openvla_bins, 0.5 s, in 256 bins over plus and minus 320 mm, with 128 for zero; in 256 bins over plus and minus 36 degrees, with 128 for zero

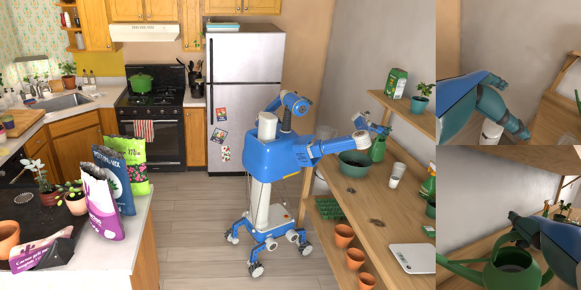R 1155 -64 2148, 62 53 58, 50 31 -81, 0, tips 54 100 78, 22 54 91, 5 46 67. L 738 -316 2476, 71 69 -15, -57 44 -69, 96, tips 15 12 123, 21 -106 124, 4 -106 125. Base. Camera 1150, 0 -88 -48

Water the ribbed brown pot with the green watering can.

114 102 114 128 112 119 0 128 128 128 128 127 126 128 128 128 128 128 128 128 128 128 255 128 128 128 128 128 128 128 128 128 128 128 128
